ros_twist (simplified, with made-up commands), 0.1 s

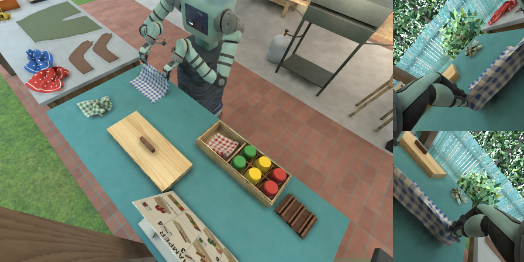R 446 -121 894, 15 0 -99, 99 0 15, 0, tips 11 36 105, 21 40 105, 2 43 107. L 448 92 893, 15 0 -99, -99 -1 -15, 0, tips 14 -34 106, 22 -41 105, 4 -40 105. Base. Camera 1006 773 1646, -45 -33 -83, -68 73 7

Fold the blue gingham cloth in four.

right_twist: {linear: {x: 0.025, y: -0.002, z: -0.008}, angular: {x: 0.05, y: -0.06, z: 0.00}}
right_gripper: {position: 0.000}
right_thumb: {thumb_x: 0.000, thumb_y: 0.000, thumb_z: 0.000}
right_index: {index_x: 0.000, index_y: 0.000, index_z: 0.000}
right_middle: {middle_x: 0.000, middle_y: 0.000, middle_z: 0.000}
left_twist: {linear: {x: 0.033, y: 0.000, z: -0.005}, angular: {x: -0.02, y: -0.11, z: 0.00}}
left_gripper: {position: 0.000}
left_thumb: {thumb_x: 0.000, thumb_y: 0.000, thumb_z: 0.000}
left_index: {index_x: 0.000, index_y: 0.000, index_z: 0.000}
left_middle: {middle_x: 0.000, middle_y: 0.000, middle_z: 0.000}
cmd_vel: {linear: {x: 0.000, y: 0.000}, angular: {z: 0.00}}
